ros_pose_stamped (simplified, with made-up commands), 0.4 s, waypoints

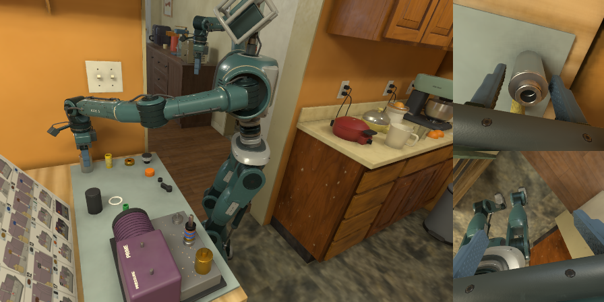R 252 -243 346, 0 0 -100, 0 -100 0, 110. L 609 244 61, 0 0 -100, 50 -87 0, 56. Base. Camera 157 1067 604, -8 -88 -47, -99 1 13
right_pose: {position: {x: 0.2518, y: -0.2435, z: 0.3455}, orientation: {x: 1.000, y: 0.001, z: 0.002, w: 0.001}}
right_gripper: {position: 0.1100}
left_pose: {position: {x: 0.6090, y: 0.2437, z: 0.0609}, orientation: {x: -0.966, y: -0.259, z: 0.002, w: 0.001}}
left_gripper: {position: 0.0564}
base: {forward: 0.0000, left: 0.0000, turn_left: 0.000}

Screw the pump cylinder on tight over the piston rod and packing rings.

right_pose: {position: {x: 0.2519, y: -0.2434, z: 0.3457}, orientation: {x: 1.000, y: 0.000, z: 0.000, w: 0.000}}
left_pose: {position: {x: 0.6094, y: 0.2439, z: 0.0564}, orientation: {x: -0.966, y: -0.259, z: 0.001, w: 0.000}}
left_gripper: {position: 0.0314}
